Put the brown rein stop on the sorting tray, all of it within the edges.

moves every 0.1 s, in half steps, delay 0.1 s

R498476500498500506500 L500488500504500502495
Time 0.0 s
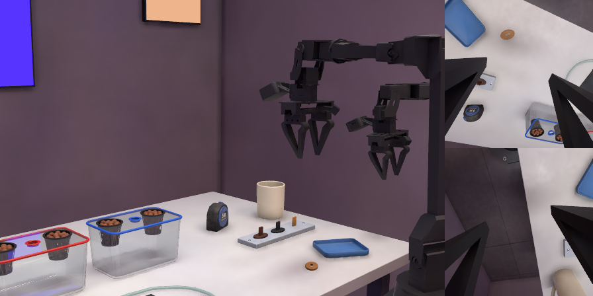C509 R608573587501600501437501422066 L547548527501600499437500422066

L493494514506502502500
L483504535508504505500
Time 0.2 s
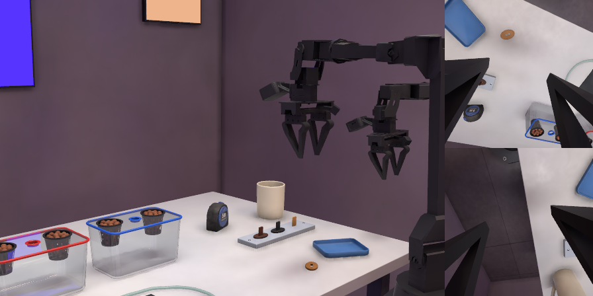C509 R608573587501600501437501422066 L547548527501600499437500422061

L469526562508506505500
L454548587508506505500
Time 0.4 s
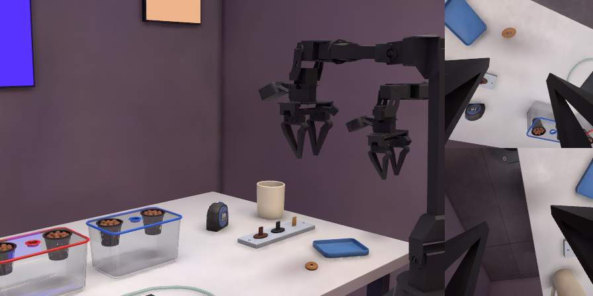C509 R608573587501600501437501422066 L546549529500600500436500423061

L447566602506506504500
L442576614506506504500
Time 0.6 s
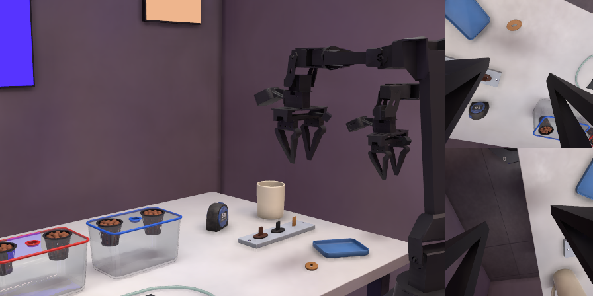C509 R608573587501600501437501422066 L543553536499600502435501424061

L442580616506506506500
L442580616506506506500
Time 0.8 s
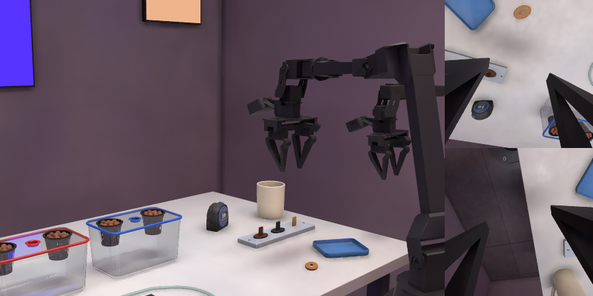C509 R608573587501600501437501422066 L539560544499600502434501425061

L444580614508506505500
L446582614508508505500
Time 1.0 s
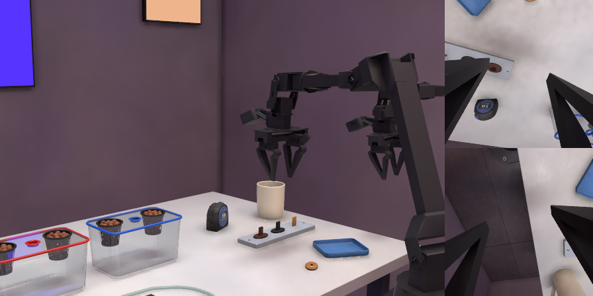C509 R608573587501600501437501422066 L535567553497600503433500426061

L450588611508508505500
L455594601
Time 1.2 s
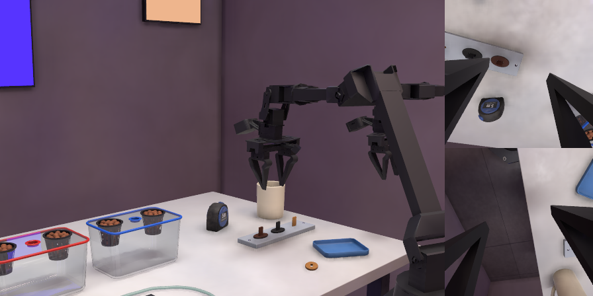C509 R608573587501600501437501422066 L531574561497600504431501428061

L462588583506506504500
L471574562506506504500
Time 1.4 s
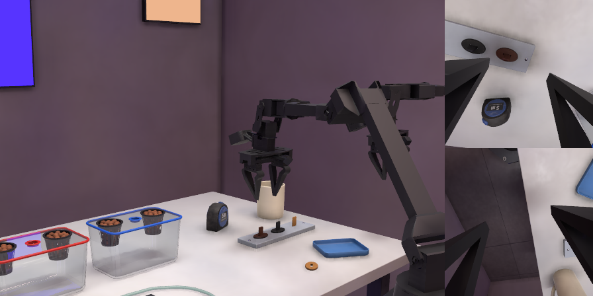C509 R608573587501600501437501422066 L528582568496600504430501428061

L479548543508506505500
hold
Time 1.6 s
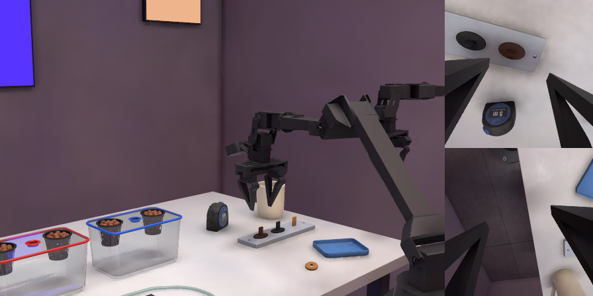C509 R608573587501600501437501422066 L526589572496600505429500430061

hold
L493488512506502504500
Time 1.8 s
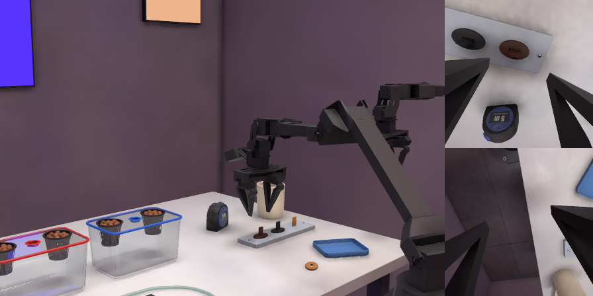C509 R608573587501600501437501422066 L525592574496600505428501430061

L495484510
hold
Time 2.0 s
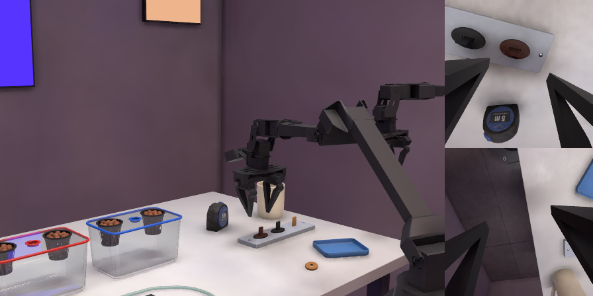C509 R608573587501600501437501422066 L525592574495600506428501430061

L502496506504500500500
L508514505
L510534503502498498500
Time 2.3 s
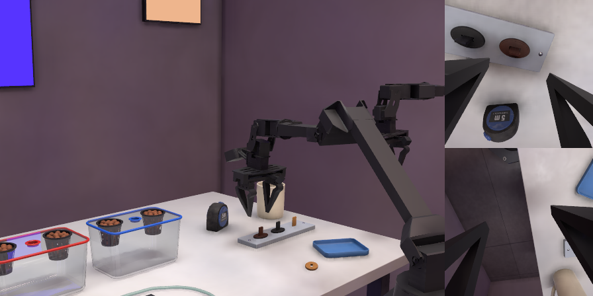C509 R608573587501600501437501422066 L525592574495600506428501430061

L512548503502496498500
L510550507504496498500
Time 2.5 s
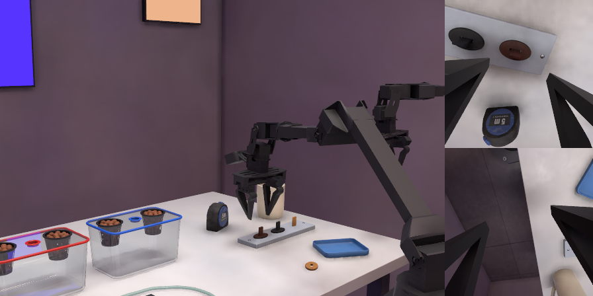C509 R608573587501600501437501422066 L525595574495600506428501430061

L508548507
L506540506
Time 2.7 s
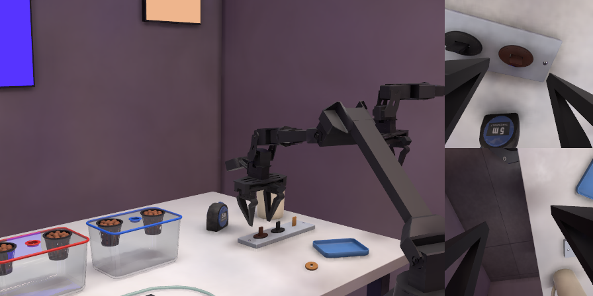C509 R608573587501600501437501422066 L526599574496600506429502429061

L506530506
L504518504
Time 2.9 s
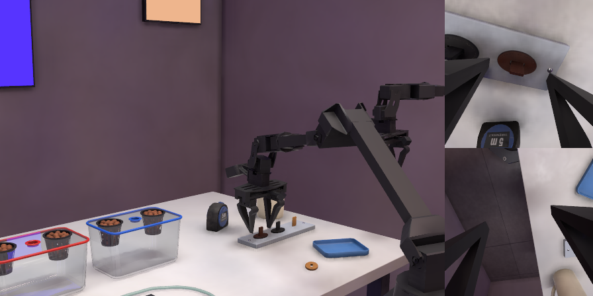C509 R608573587501600501437501422066 L526603575496600507429502429061

hold
hold
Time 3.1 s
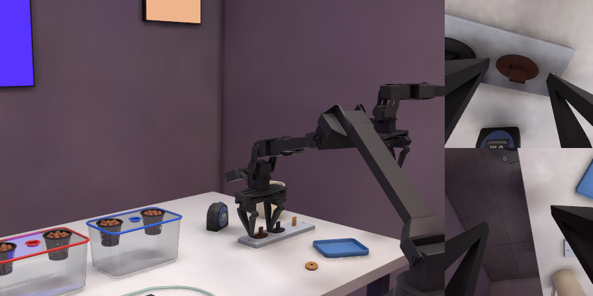C509 R608573587501600501437501422066 L526606575496600507429502429061

hold
L504494504502500500460
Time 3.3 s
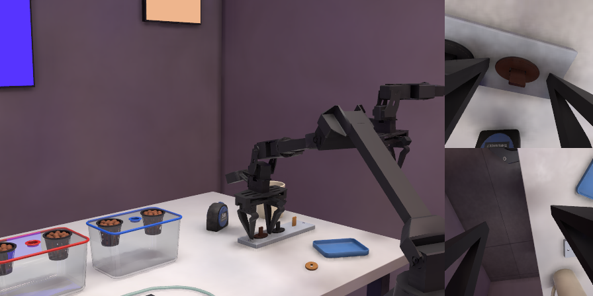C509 R608573587501600501437501422066 L526606575496600507429502429061

L504494504502500500460
L502494504502500500460
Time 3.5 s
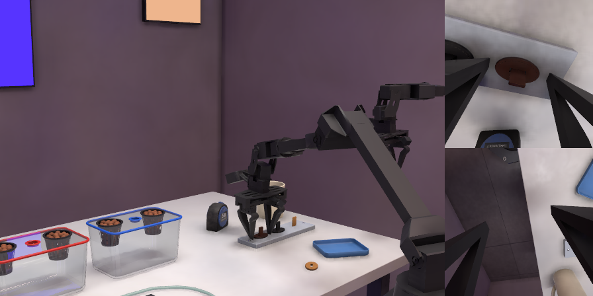C509 R608573587501600501437501422066 L526606575496600507429502429049

L500494504502500500490
L500492504502500500490
L499464508506500500490
L497420514510500503500
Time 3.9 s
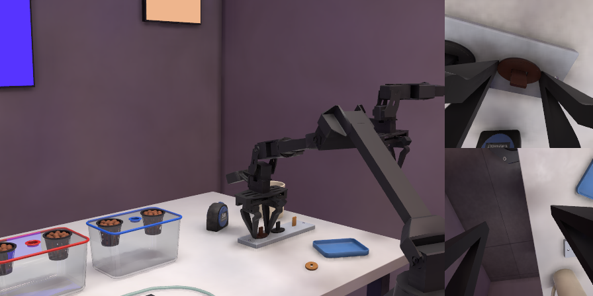C509 R608573587501600501437501422066 L527606575496600507429502429043

L497390514512500505500
L495374516
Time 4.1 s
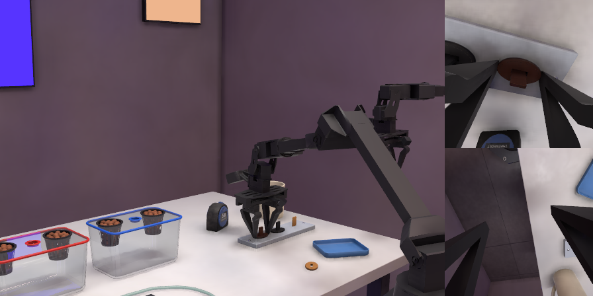C509 R608573587501600501437501422066 L527606574497600507429502429043

L503362510
L518354501512502505500
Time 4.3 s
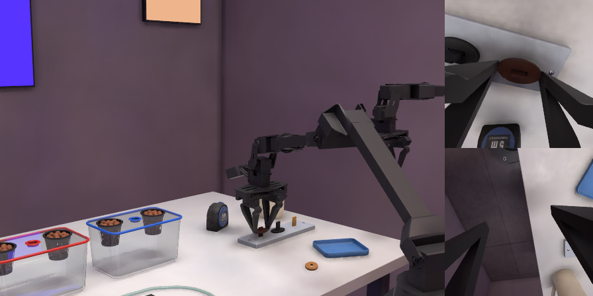C509 R608573587501600501437501422066 L527602574497600506429502429043

L549366489
L586392478
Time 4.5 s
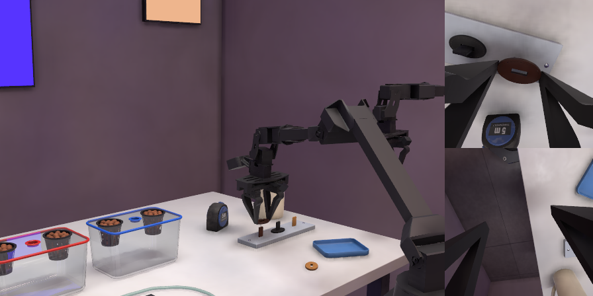C509 R608573587501600501437501422066 L528595574497600507429502429043

L619420466
L639440462
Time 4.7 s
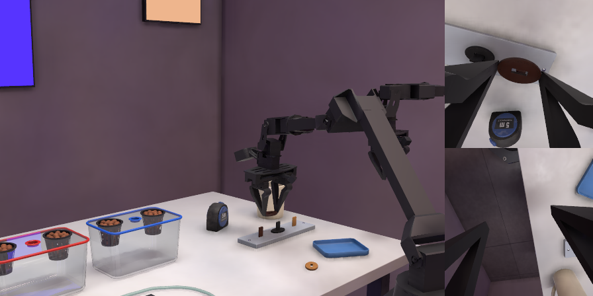C509 R608573587501600501437501422066 L534591572497600507429502429043

L648452456
L650460455
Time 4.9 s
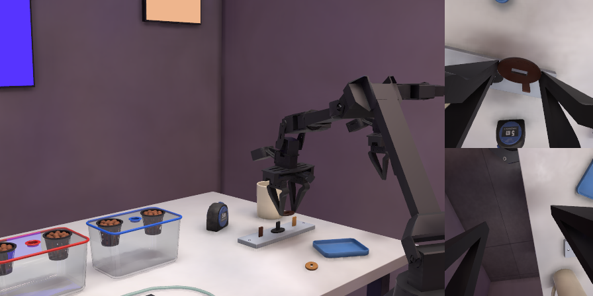C509 R608573587501600501437501422066 L545590568496600507429502429043

L641478458
L627500465
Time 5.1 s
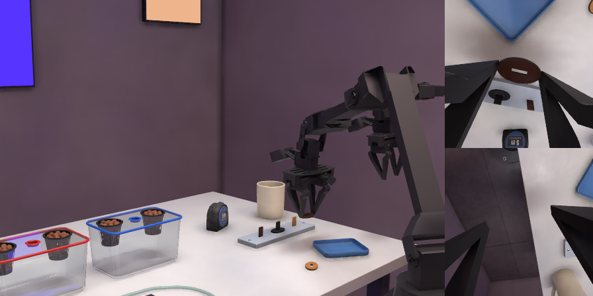C509 R608573587501600501437501422066 L556591564496600507430502429043

L600530471508502501500
L568556477502502500500
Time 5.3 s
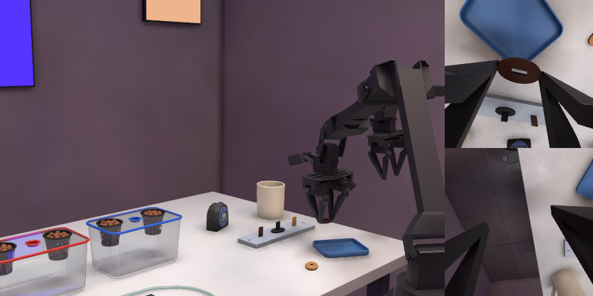C509 R608573587501600501437501422066 L566594561496600507429502429043

L539550485
L519532493
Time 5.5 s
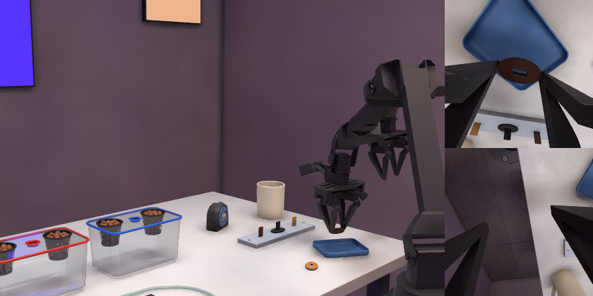C509 R608573587501600501437501422066 L571599559496600507429502430043

L508518497500500500500
hold
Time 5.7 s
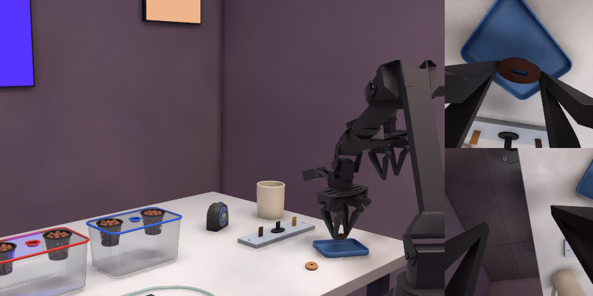C509 R608573587501600501437501422066 L572601558496600507429502430043

hold
L502504502
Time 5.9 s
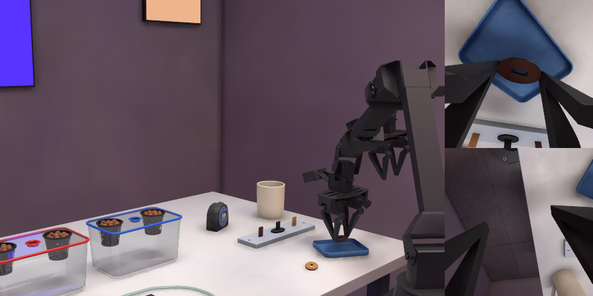C509 R608573587501600501437501422066 L573602558496600507429502430043

L500516502
L500524504502500498500
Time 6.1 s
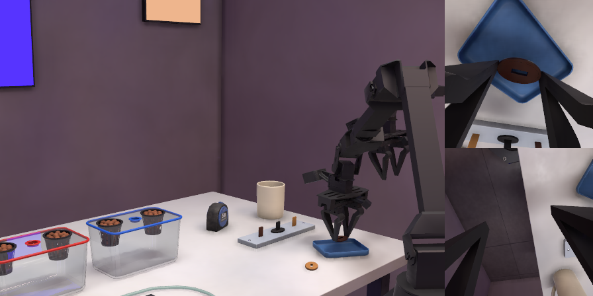C509 R608573587501600501437501422066 L573602558496600507429502430043

L500526504
L498522502
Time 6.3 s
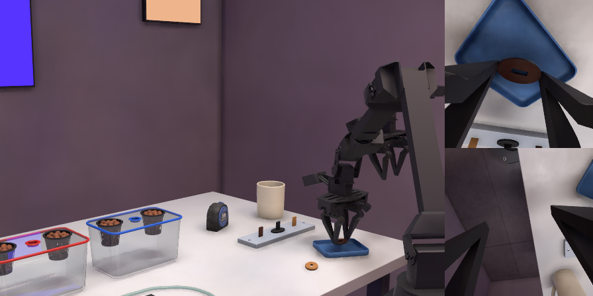C509 R608573587501600501437501422066 L573605558496600507429502430043

L496518502
L496514502
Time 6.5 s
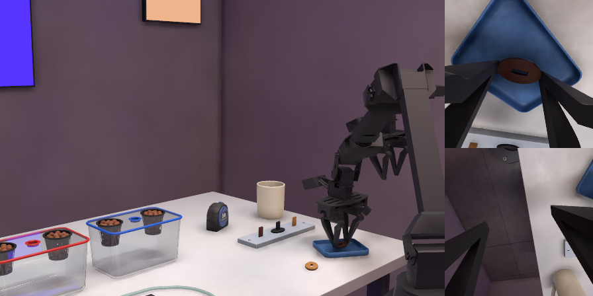C509 R608573587501600501437501422066 L573607558497600507429503430043

hold
hold
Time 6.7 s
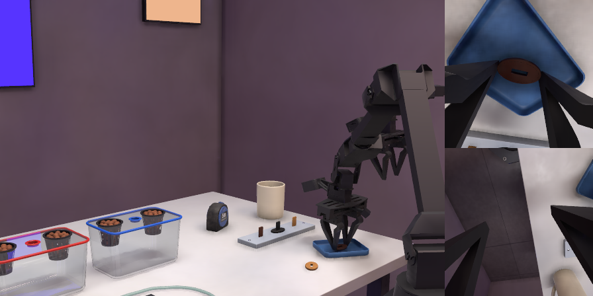C509 R608573587501600501437501422066 L573608559497600507429503430043

hold
L498496502500500500511
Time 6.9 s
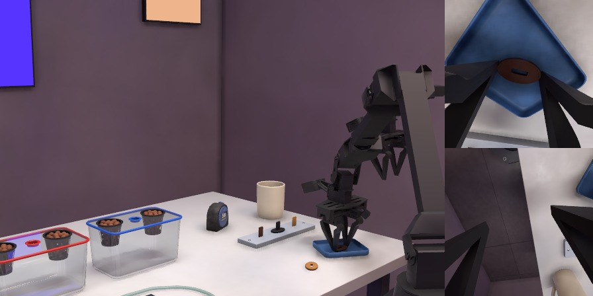C509 R608573587501600501437501422066 L572608559497600507429503430043

hold
hold
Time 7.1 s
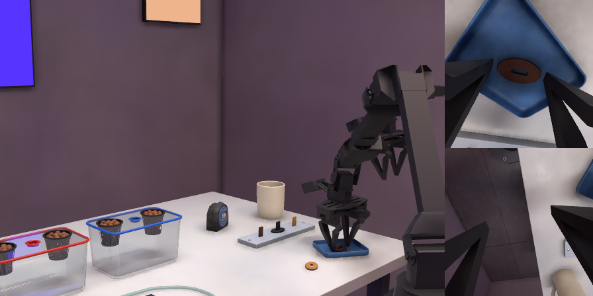C509 R608573587501600501437501422066 L572608558497600507429502430054

L499468508504500500500
L499424518510500501500
L498382522512500501500
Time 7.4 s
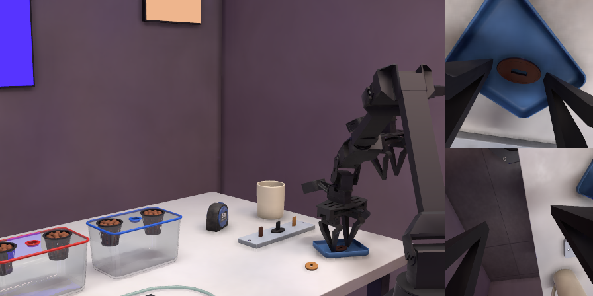C509 R608573587501600501437501422066 L572608558497600506429502430054

L496342524
L496332522516500501500
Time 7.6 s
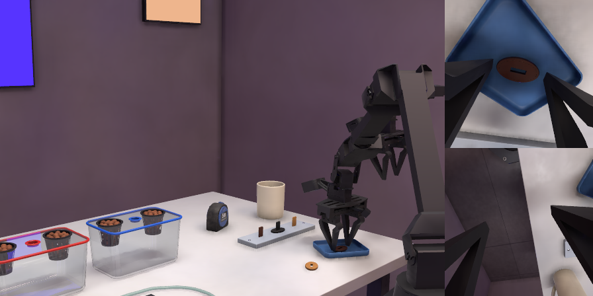C509 R608573588501600501437501422066 L572606558497600505429501430054

L497348516
L497382512
